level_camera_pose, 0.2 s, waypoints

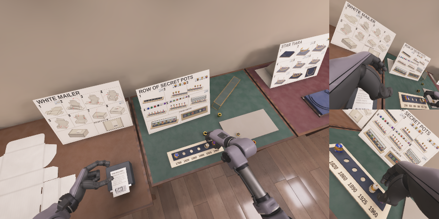R 257 814 252, -1 100 1, -54 -2 84, 27, tips 15 26 124, 22 68 125, 5 68 125, -11 40 66, -27 38 59. L -225 641 83, 84 43 34, 47 -22 -86, 48, tips 15 -16 124, 23 -78 126, 5 -78 125, -11 -40 66, -27 -38 59. Base. Head -17 60. Camera 877, 0 87 50, 100 0 0
R564703313499600501446498584027t500500500i500500500m500500500r500500500l500500500 L444660271584543534547478414048t500500500i500500500m500500500r500500500l500500500 B500500500 E500500

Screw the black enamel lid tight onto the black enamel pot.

R576702317499600501446498584027i500501500 Ll500499500
